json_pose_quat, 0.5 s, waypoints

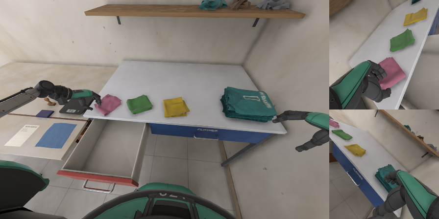R 336 -401 1003, 15 11 -98, 93 33 18, 88, tips 15 -5 125, 21 99 125, 4 98 125, -13 99 122, -28 99 105. L 501 464 876, 4 -5 -100, -83 55 -6, 34, tips 15 -23 124, 21 -71 125, 4 -71 125, -13 -72 122, -27 -74 109. Base. Head 6 46. Camera 110 8 1353, 64 7 -76, 10 -99 -1
{"right": {"position": [0.336, -0.401, 1.003], "rotation": [0.032, 0.573, 0.814, 0.087], "gripper": 0.088, "thumb": [0.015, -0.005, 0.125], "index": [0.021, 0.099, 0.125], "middle": [0.004, 0.098, 0.125], "ring": [-0.013, 0.099, 0.122], "little": [-0.028, 0.099, 0.105]}, "left": {"position": [0.501, 0.464, 0.876], "rotation": [0.006, -0.475, 0.880, -0.031], "gripper": 0.034, "thumb": [0.015, -0.023, 0.124], "index": [0.021, -0.071, 0.125], "middle": [0.004, -0.071, 0.125], "ring": [-0.013, -0.072, 0.122], "little": [-0.027, -0.074, 0.109]}, "base": [0.000, 0.000, 0.000], "head": [0.101, 0.799]}

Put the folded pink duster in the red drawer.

{"right": {"position": [0.335, -0.401, 1.003], "middle": [0.004, 0.099, 0.125], "little": [-0.027, 0.099, 0.105]}, "left": {"position": [0.511, 0.458, 0.836], "rotation": [0.006, -0.486, 0.873, -0.031], "gripper": 0.033, "thumb": [0.015, -0.022, 0.124], "little": [-0.027, -0.073, 0.109]}}
